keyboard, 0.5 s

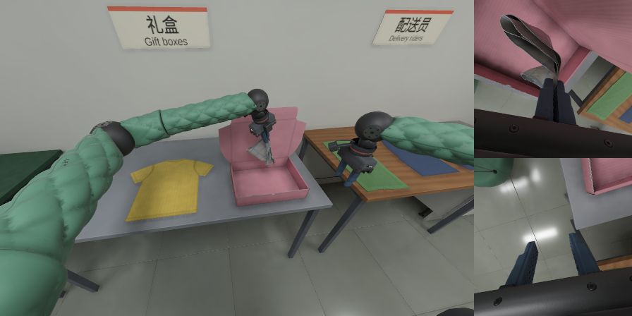R 395 426 413, 0 100 -1, -8 1 100, 45. L 137 399 637, 31 93 20, 78 -36 51, 3. Base. Camera 697, 0 62 78, 100 0 0

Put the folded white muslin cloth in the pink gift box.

L> d52 f22 w45 i2 q1 l3 x3
